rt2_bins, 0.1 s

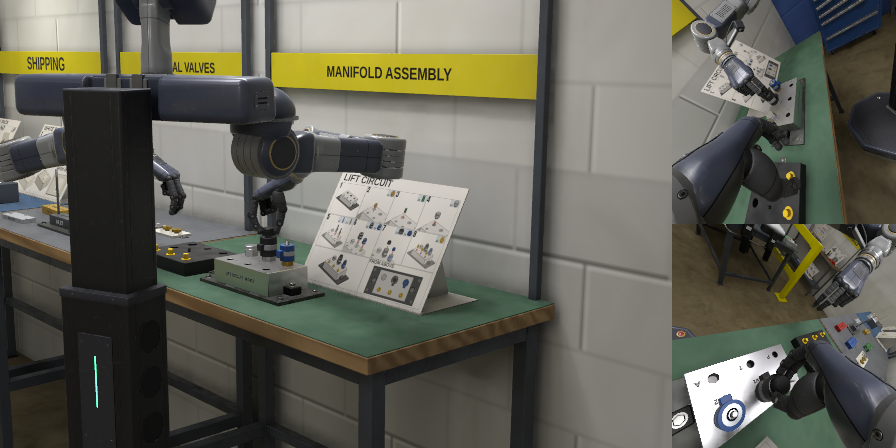R 481 26 145, 0 -1 -100, -24 97 -1, 24, tips 15 28 124, 23 66 125, 6 67 125, -10 41 60, -21 40 54. L 433 307 180, 0 0 -100, -12 99 0, 50, tips 15 -14 125, 24 -79 125, 7 -79 125, -10 -40 66, -22 -39 60. Base. Camera -1443 -1137 571, 88 45 -18, 45 -89 0

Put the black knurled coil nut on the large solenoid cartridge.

0 128 128 129 129 129 98 231 129 130 128 128 128 128 128 128 128 128 128 128 128 128 127 128 128 128 128 128 128 122 128 128 128 128 128 128 128 128 128 128 128 128 128 128 128 128 128 128
